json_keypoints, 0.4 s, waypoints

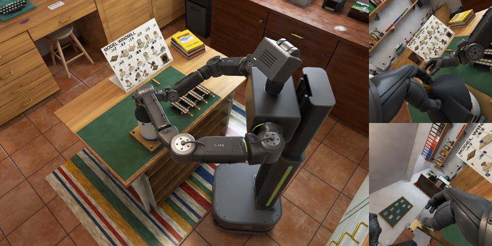R 660 -158 204, 56 81 19, 79 -59 15, 18, tips 13 24 105, 20 55 106, 5 54 106, -9 35 53, -18 34 47. L 584 -71 252, 1 -1 -100, -53 85 -1, 40, tips 12 -13 104, 19 -64 105, 5 -66 105, -8 -35 53, -18 -33 47. Base. Camera 291 758 1226, 8 -60 -80, -100 -9 -3
{"right": {"points": [592.3, -254.8, 181.2, 644.6, -147.0, 201.3, 674.7, -169.3, 206.9], "thumb": [12.6, 24.2, 104.7], "index": [20.3, 55.0, 105.8], "middle": [5.0, 54.3, 105.5], "ring": [-8.8, 35.0, 52.9], "little": [-18.3, 33.6, 46.8]}, "left": {"points": [583.0, -70.4, 372.3, 568.4, -46.0, 252.0, 599.8, -96.8, 252.7], "thumb": [12.0, -12.9, 104.3], "index": [19.4, -64.2, 104.8], "middle": [5.0, -66.3, 104.8], "ring": [-8.3, -34.5, 52.7], "little": [-17.5, -33.1, 47.5]}, "base": [0.0, 0.0, 0.000]}

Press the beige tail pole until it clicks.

{"right": {"points": [600.1, -240.8, 192.5, 652.3, -132.9, 212.5, 682.8, -155.5, 218.1], "thumb": [12.6, 24.4, 104.7], "index": [20.3, 55.1, 105.8], "middle": [4.9, 54.3, 105.1], "ring": [-8.3, 34.0, 54.7], "little": [-18.4, 33.6, 48.1]}, "left": {"points": [586.2, -71.1, 362.9, 574.6, -52.2, 242.9, 598.1, -90.3, 242.9], "thumb": [13.6, -22.8, 103.3], "index": [19.7, -60.7, 105.1], "middle": [5.1, -62.2, 104.9], "ring": [-8.4, -34.7, 52.5], "little": [-17.2, -33.0, 47.4]}}
